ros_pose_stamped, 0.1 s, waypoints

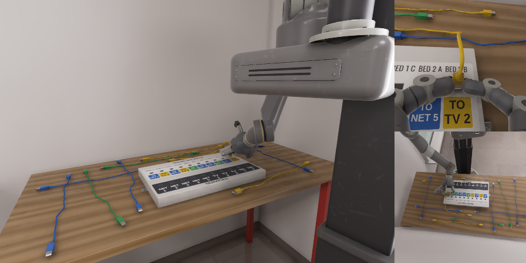R 497 -230 61, 79 -26 -56, -27 -96 6, 7, tips 0 -19 158, 30 126 156, 0 12 160, -30 111 168. Base. Camera -185 521 404, 76 -61 -23, -63 -78 -1
pose: {position: {x: 0.4973, y: -0.2297, z: 0.0614}, orientation: {x: 0.877, y: -0.104, z: 0.461, w: 0.091}}
gripper: {position: 0.0074}
thumb: {thumb_x: 0.0000, thumb_y: -0.0188, thumb_z: 0.1582}
index: {index_x: 0.0303, index_y: 0.1258, index_z: 0.1555}
middle: {middle_x: 0.0000, middle_y: 0.0119, middle_z: 0.1599}
ring: {ring_x: -0.0303, ring_y: 0.1105, ring_z: 0.1684}
base: {forward: 0.0000, left: 0.0000, turn_left: 0.000}

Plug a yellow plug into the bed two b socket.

pose: {position: {x: 0.4980, y: -0.2307, z: 0.0576}, orientation: {x: 0.878, y: -0.102, z: 0.458, w: 0.095}}
gripper: {position: 0.0000}
thumb: {thumb_x: 0.0000, thumb_y: -0.0012, thumb_z: 0.1470}
index: {index_x: 0.0303, index_y: 0.1261, index_z: 0.1553}
middle: {middle_x: 0.0000, middle_y: -0.0152, middle_z: 0.1406}
ring: {ring_x: -0.0303, ring_y: 0.1159, ring_z: 0.1639}
base: {forward: 0.0008, left: 0.0000, turn_left: 0.001}
